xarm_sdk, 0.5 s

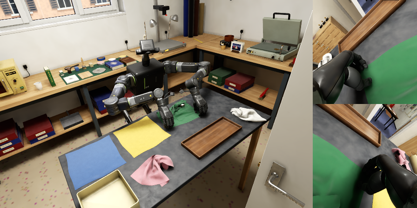R 536 -157 15, -1 0 -100, 99 -15 -1, 29, tips 15 25 124, 21 69 125, 4 69 125, -13 70 121, -28 72 109. L 578 81 15, 0 -1 -100, -99 12 0, 30, tips 15 -24 125, 21 -69 125, 4 -69 125, -13 -70 122, -28 -72 109. Base. Camera 1325 -757 823, -71 46 -54, 58 81 -8
right.set_servo_cartesian([536.1, -157.3, 14.9, -179.6, 0.1, 81.4])
right.set_gripper_position(261)
right.move_thumb(15.2, 24.6, 124.1)
right.move_index(20.7, 69.3, 125.0)
right.move_middle(4.3, 68.9, 125.1)
right.move_ring(-12.7, 69.8, 121.3)
right.move_little(-27.7, 72.0, 109.3)
left.set_servo_cartesian([577.6, 81.3, 15.0, -180.0, -0.3, -97.0])
left.set_gripper_position(266)
left.move_thumb(15.2, -24.2, 124.6)
left.move_index(20.6, -68.8, 125.0)
left.move_middle(3.8, -69.5, 125.0)
left.move_ring(-12.8, -69.6, 121.6)
left.move_little(-27.6, -72.0, 109.0)
base.move(0.0, 0.0, 0.0)

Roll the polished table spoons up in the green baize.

right.set_servo_cartesian([535.7, -157.3, 11.6, -179.5, 0.1, 81.4])
right.set_gripper_position(247)
right.move_thumb(15.2, 26.5, 125.0)
right.move_index(20.8, 68.1, 126.0)
right.move_middle(4.3, 66.8, 125.9)
right.move_ring(-12.7, 67.8, 121.3)
right.move_little(-27.7, 69.0, 109.3)
left.set_servo_cartesian([577.5, 81.2, 11.9, -180.0, -0.3, -97.0])
left.set_gripper_position(246)
left.move_thumb(15.2, -27.1, 124.5)
left.move_index(21.5, -67.8, 126.0)
left.move_middle(3.8, -67.4, 126.0)
left.move_ring(-12.8, -66.6, 121.6)
left.move_little(-27.6, -68.9, 109.0)
base.move(-0.1, 0.1, 0.0)
